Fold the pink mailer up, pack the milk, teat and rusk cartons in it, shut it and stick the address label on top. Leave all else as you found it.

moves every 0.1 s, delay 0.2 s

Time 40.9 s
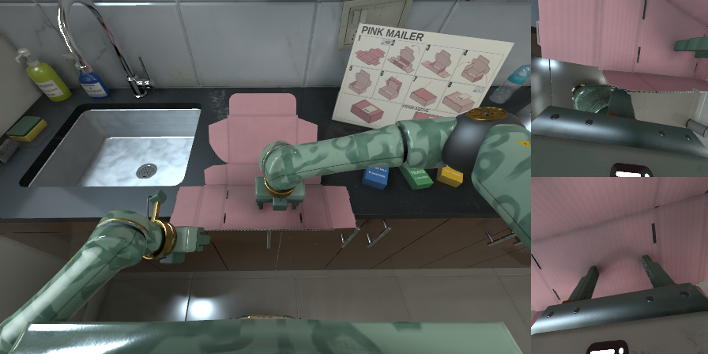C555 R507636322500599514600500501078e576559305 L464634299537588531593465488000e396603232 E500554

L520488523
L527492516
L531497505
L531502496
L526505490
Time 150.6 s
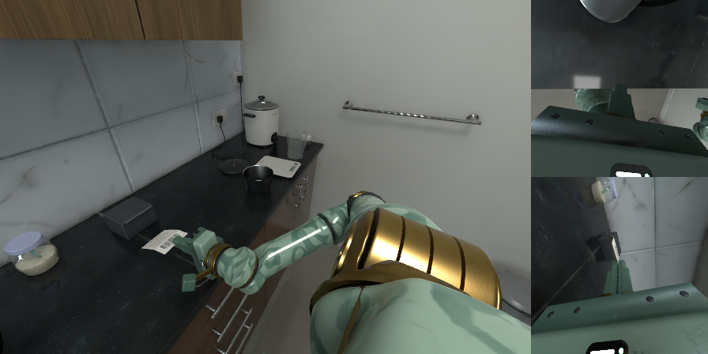C532 R444611346414515549487401507000e557582344 L398607251503592538552466578000e401581162 E440531

R502499498
hold
hold
E507503
E529511
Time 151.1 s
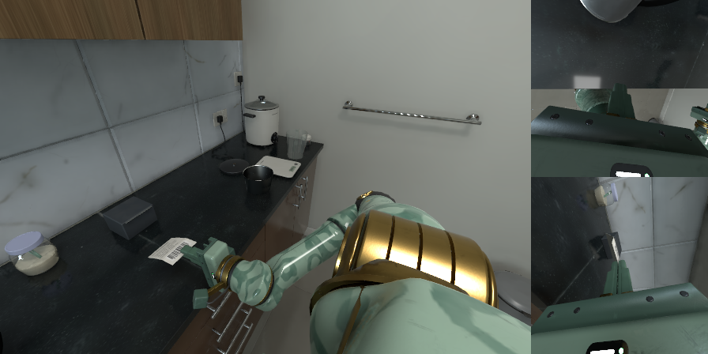C532 R450611341414514549488401507000e561582343 L398607251503592538552466578000e401581162 E440531

E560523
E594536
E622546
E638552
E641553
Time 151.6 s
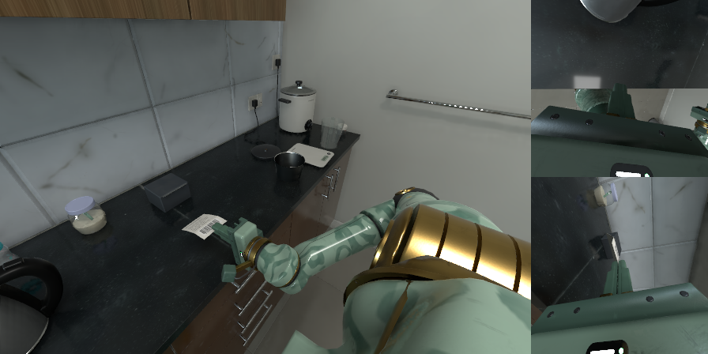C538 R482609351431514571490401510000e589579323 L408604278513592536571466562000e387579191 E455537

E630550
E607541
E573528
hold
hold
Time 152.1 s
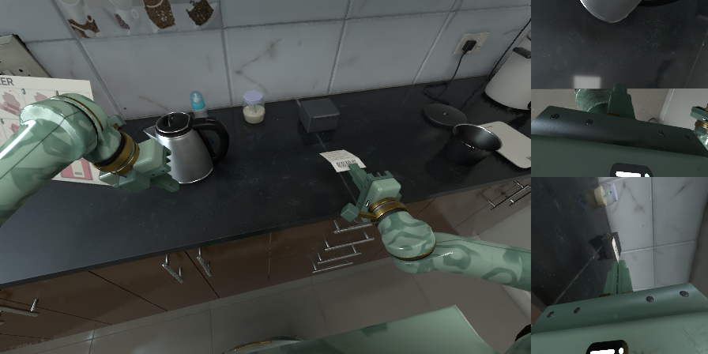C553 R564603337491514599499401514000e629574247 L461599327533592520594466502000e390574274 E495552

hold
hold
hold
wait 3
B500503500
B500507500
